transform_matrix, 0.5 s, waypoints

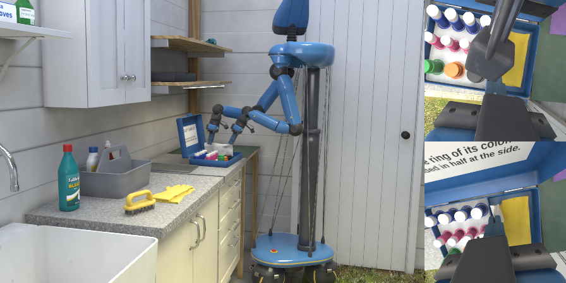R 517 194 115, 22 2 -97, -6 -100 -3, 2. L 374 202 125, 45 0 -89, -6 -100 -3, 2. Base. Camera -272 3079 538, 26 -96 -14, -97 -26 1
right matrix: 0.973 -0.059 0.224 0.517 -0.064 -0.998 0.016 0.194 0.223 -0.030 -0.974 0.115; gripper: 0.002
left matrix: 0.890 -0.063 0.451 0.374 -0.069 -0.998 -0.004 0.202 0.451 -0.027 -0.892 0.125; gripper: 0.002
base: 0.000 0.000 0.000

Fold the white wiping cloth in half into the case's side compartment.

right matrix: 0.971 -0.057 0.232 0.518 -0.072 -0.996 0.055 0.196 0.228 -0.070 -0.971 0.105; gripper: 0.000
left matrix: 0.888 -0.053 0.458 0.374 -0.082 -0.996 0.042 0.204 0.453 -0.075 -0.888 0.113; gripper: 0.000
